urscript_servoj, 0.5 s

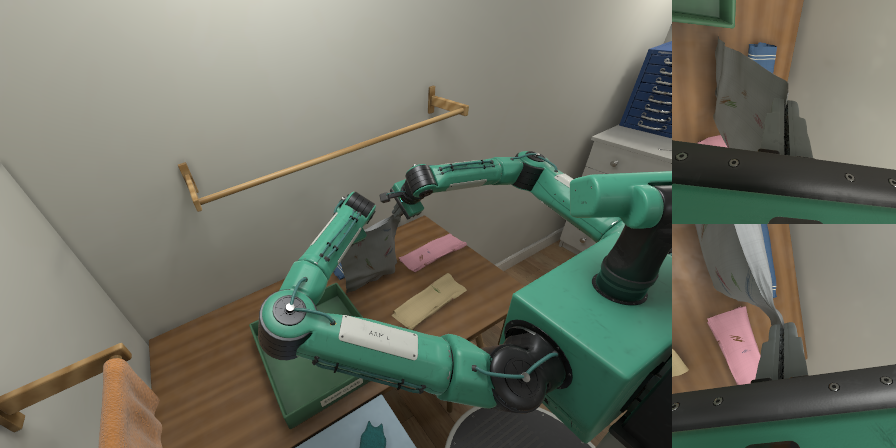R joints 99 9 -81 90 65 -94 -12, 652 65 1069, 56 1 -83, 83 0 56, 2. L joints 122 52 -110 110 80 -69 -31, 651 268 1066, 57 0 -82, 82 0 57, 2. Torso joints 548. Base. Camera -104 595 1730, 74 -30 -60, -46 -88 -13
servoj([1.7244, 0.1634, -1.4061, 1.5764, 1.1322, -1.6415, -0.2075]) # right
rq_move(250) # right
servoj([2.1297, 0.9148, -1.9251, 1.9182, 1.3987, -1.2091, -0.5344]) # left
rq_move(251) # left
set_torso([0.548])
set_base([0.000, 0.000, 0.0000])

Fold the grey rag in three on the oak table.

servoj([1.7007, 0.1736, -1.3930, 1.6717, 1.1724, -1.6952, -0.1342]) # right
rq_move(248) # right
servoj([2.1398, 0.9599, -1.9284, 2.0173, 1.4181, -1.2560, -0.4969]) # left
rq_move(248) # left
set_base([0.000, 0.000, -0.0004])
